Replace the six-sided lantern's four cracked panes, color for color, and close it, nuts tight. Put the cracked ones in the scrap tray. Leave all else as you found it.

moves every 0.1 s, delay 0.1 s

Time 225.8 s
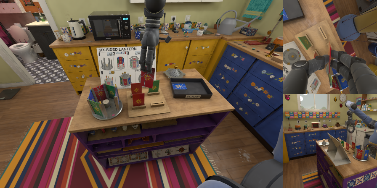C543 R513569375491598484452481414000t500489675i515508677m485509677e623470337

R556507523497533502500e556533482
R555511522497532503500e553537481
R554516521497531503500e551540480
R551523521498529503500e547541479
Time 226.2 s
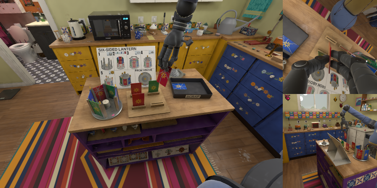C543 R538574386478596486418474449000t500489675i515508677m485509677e647486328

R548528520499528503500e544542478
R544529517500526503500e539545480
R539528514500523503500e534544481
R528522511500517502500
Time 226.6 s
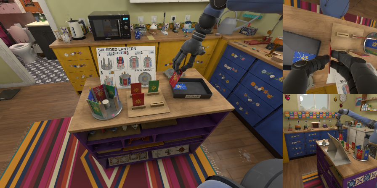C543 R559586395468595495406468488000t500489675i515508677m485509677e664505318

R518514507501511501500
R508505503501506500500
R502500500
hold
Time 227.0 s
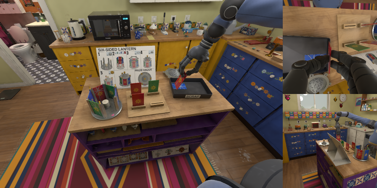C543 R566592398466594500406466502000t500489675i515508677m485509677e668510316

hold
R499507499
R499517500
R500523500
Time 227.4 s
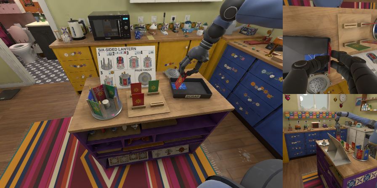C543 R566595399466594500406466502000t500489675i515508677m485509677e668512317

R500525500i500477488e503510501
R499522499e503510501
R499516498e502508501
R499508498
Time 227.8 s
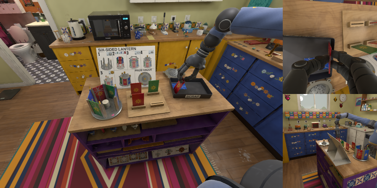C543 R567606399466594500406466502000t500489675i515508677m485509677e668515317

hold
R500498499501501500500
hold
R499498499500500500500
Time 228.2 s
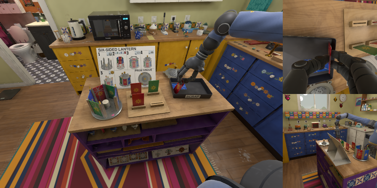C543 R567608399466594500406466502000t500489675i515508677m485509677e669516317

hold
R500499499t500520489i500482491m500484492
R504503498t500507497i500494498m500494498
R509507498t500499500i500501500m500501500
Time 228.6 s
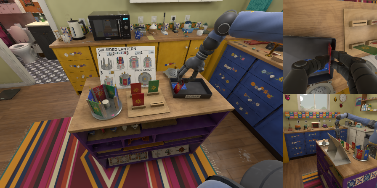C543 R567608399466594500406466502000t500489675i515508677m485509677e669516317

R510510499t500498500i500502500m500502500
R509512499t500498500i500503500m500503500
R507514499t500497499i500504500m500504500e506518498
R506516498t500487500i500515500m500514500
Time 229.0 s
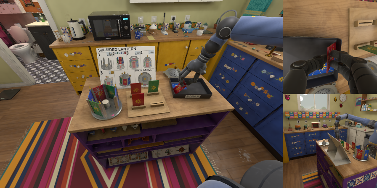C543 R571613399466594500406466502004t500485676i515511678m485512677e671521315

R506517499t500484500i500515500
R506516499t500490501i500510501m500510501
R505517498
R504516499t500501500i500501500
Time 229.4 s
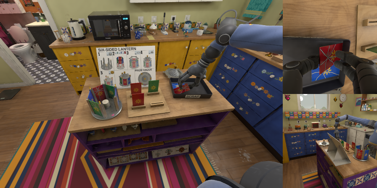C543 R574621399466594500406466502032t500471676i515525678m485525678e673526315

R502510499
R502504499t500502500
R506500498
R511499498t500501500m500499500
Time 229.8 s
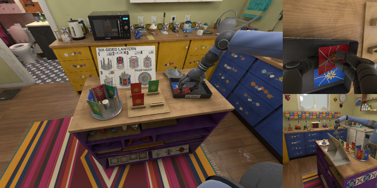C543 R576626399466594500406466502032t500472677i515526678m485526678e674527314

R515498499t500503499i500497500m500496499
R516497499t500504498i500496499m500495498
R510492498t500505499i500496499m500494499e503498494
R503485499i500496499
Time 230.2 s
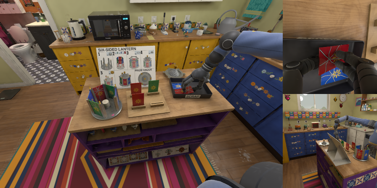C543 R583625399466594500406466502028t500474676i515524678m485524678e676529310

R499478499i500498500m500499500
R496474498500499499500t500497501i500503501m500504501
R484473493500492498500i500504501m500505501
R469473488500483496500e481472522
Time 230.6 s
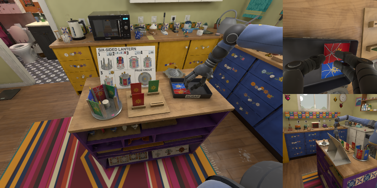C543 R582616398466594500406466500025t500475676i515523678m485523678e674525311

R454476484501475494500e470460532
R444481480501470494500e461459539
R440484477501468494500e456462541
R440484477503467494500e453464539
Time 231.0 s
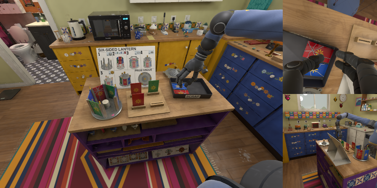C543 R561607390477597490411475462029t500474676i515525678m485525678e658506327

R440484476504467495500e451465535
R440484475504467495500e448466533
R440484475504467496500e447467529
R440485476505467497500e445469525
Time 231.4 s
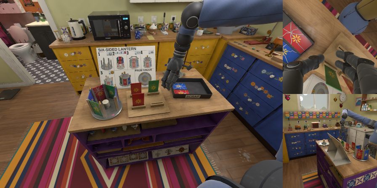C543 R535601380492599488440485422029t500474676i515525678m485525678e634489342

R440485476506467498500e445471521
R440487475506467498500e445473518
R445490477506470499500e450478514
R450493479505473500500e456484511
